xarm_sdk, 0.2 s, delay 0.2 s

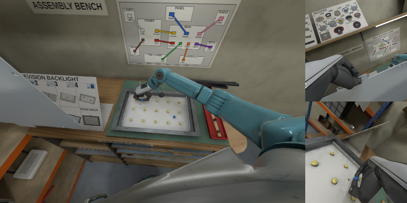R 547 -114 64, 1 5 -100, 42 91 5, 3, tips 18 33 106, 19 58 108, 7 45 63. L 432 338 561, -1 -42 -91, -93 34 -15, 0, tips 14 -42 124, 20 -53 125, 3 -54 125. Base. Head -20 52. Camera 115 -25 612, 58 -21 -79, -34 -94 0
right.set_servo_cartesian([546.9, -113.7, 64.2, 177.0, -0.4, 155.5])
right.set_gripper_position(23)
right.move_thumb(17.7, 33.4, 106.3)
right.move_index(18.7, 57.5, 108.1)
right.move_middle(6.7, 44.6, 63.2)
left.set_servo_cartesian([432.5, 337.7, 561.1, -170.8, -23.4, -113.5])
left.set_gripper_position(0)
left.move_thumb(14.0, -42.0, 123.6)
left.move_index(20.4, -52.6, 124.8)
left.move_middle(2.9, -54.1, 124.6)
base.move(0.0, 0.0, 0.0)
head.move(-19.9, 51.9)

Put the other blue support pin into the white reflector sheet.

right.set_servo_cartesian([551.5, -98.3, 36.5, 177.0, 0.1, 155.0])
right.set_gripper_position(0)
right.move_thumb(18.4, 39.5, 102.8)
right.move_index(20.3, 48.5, 103.1)
right.move_middle(6.6, 45.6, 62.2)
left.set_servo_cartesian([432.2, 337.4, 562.0, -170.8, -23.5, -113.5])
left.move_thumb(18.0, -67.0, 111.6)
left.move_index(19.5, -33.4, 115.2)
left.move_middle(3.9, -46.8, 120.8)
base.move(-0.1, 0.1, 0.0)
head.move(-19.8, 51.9)
